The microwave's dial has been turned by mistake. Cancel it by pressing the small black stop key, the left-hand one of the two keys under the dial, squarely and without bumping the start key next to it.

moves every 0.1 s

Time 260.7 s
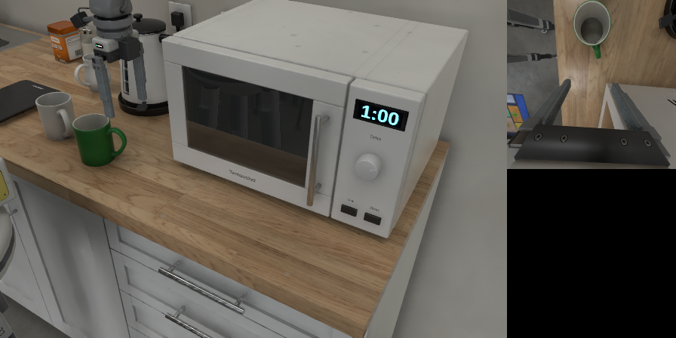C535 R437610452500600500551500586080e398489403

hold
hold
Re505500496
Re508500493
R502501494500501498460
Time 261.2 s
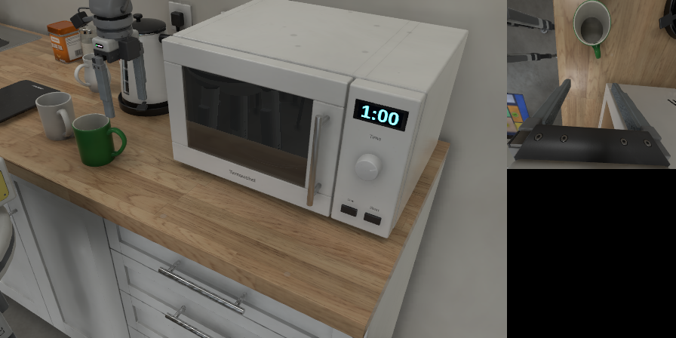C535 R438610452500600500551500586080e399489401

R505502479501503493460
R511504465503505488460
R523507455504505485460
R533511453505505483460
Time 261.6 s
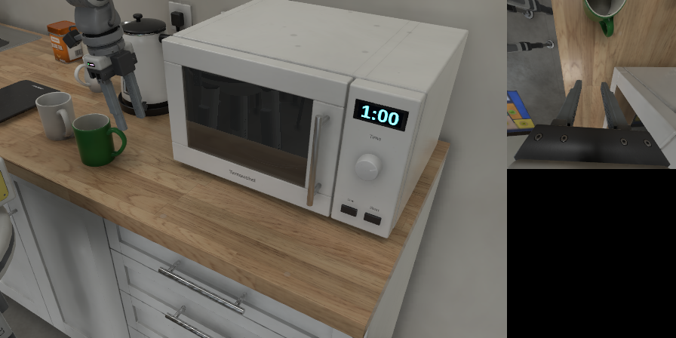C535 R445613437518598504555487582030e395485396

R539513456506504483463e499497494
R541513460506502484500e504502503
R544514463507500484500
R545514465509499485500
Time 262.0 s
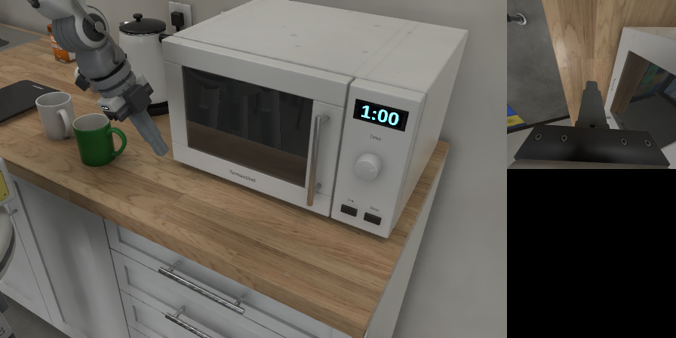C535 R462619421540591514551466579000e397486396

R547513467510498485500e528517514
R549513468511497486500e538523510
R549514471512496487500e548527502
R550513472513495488500e555531490
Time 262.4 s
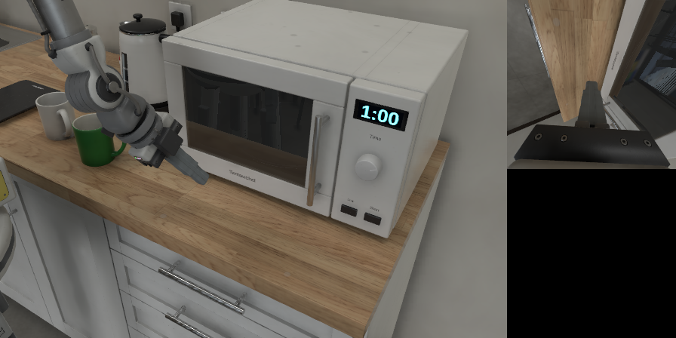C535 R482624408554578530540444573000e412495399

R551513473515494489500e558535481
R550513476516494490500e557540473
R548512478517493491500e554542467
R547511479518493492500e549545462
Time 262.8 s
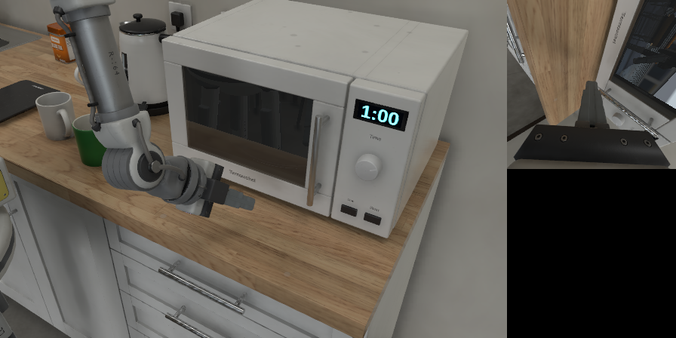C535 R503630398560561552525424561000e435510389

R545510481518493493500e542546460
R543509484519493494500e535548460
R543508485519493495500e530550460
R541507487519493496500e525553462
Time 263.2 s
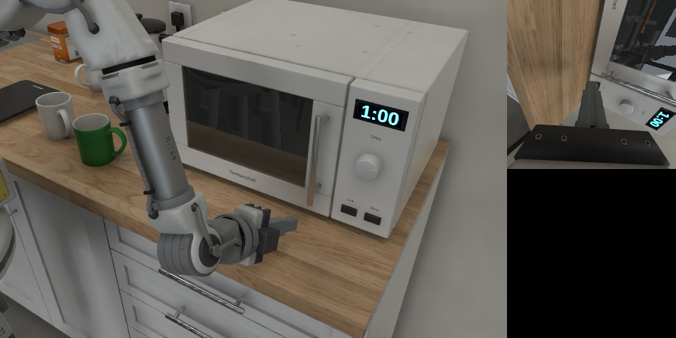C535 R521633392557540571514410540000e451530373

R540506488519493497500
R537505490519494498500
R531503493516495499500
R522501497512497499500
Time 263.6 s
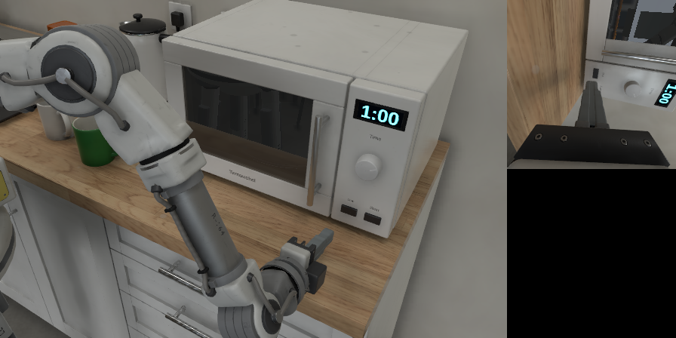C535 R535635388550520584509402518000e457552359

R512500499
hold
hold
R501500501500500500500
